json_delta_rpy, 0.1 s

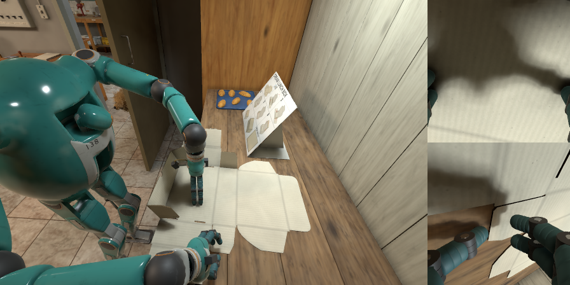R 605 -278 26, 35 53 -77, -21 85 48, 23, tips 0 -20 145, 12 20 147, -12 20 146. L 509 -49 16, 0 -1 -100, -20 98 -1, 126, tips 0 76 145, 12 -74 146, -12 -74 146. Base. Camera 614 -509 599, -8 78 -62, 99 11 2

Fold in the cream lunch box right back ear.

{"right": {"position": {"x": 1.2, "y": 4.1, "z": 0.8}, "grip": 0.19, "thumb": {"thumb_x": 0.0, "thumb_y": -1.2, "thumb_z": 0.4}}, "left": {"grip": 0.94, "index": {"index_x": 0.0, "index_y": 1.0, "index_z": 0.6}}}
